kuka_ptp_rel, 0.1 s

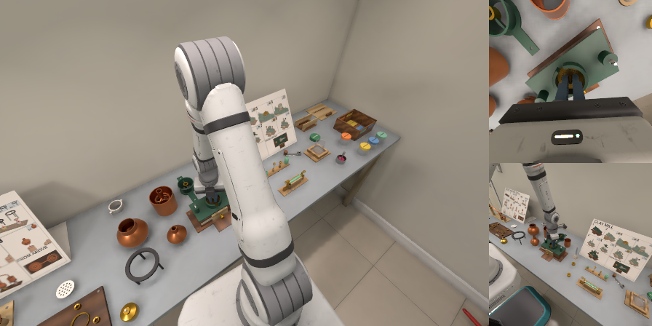R joints 3 33 128 -1 18 22, 464 -19 80, 1 0 -100, -41 -91 0, 8. Torso joints 518. Base. Camera -7 110 789, 59 -35 -73, -50 -86 0

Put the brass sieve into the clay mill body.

PTP_REL {A1 0.00, A2 -0.01, A3 0.02, A4 0.02, A5 -0.06, A6 -0.02}
GRIP(22.7)
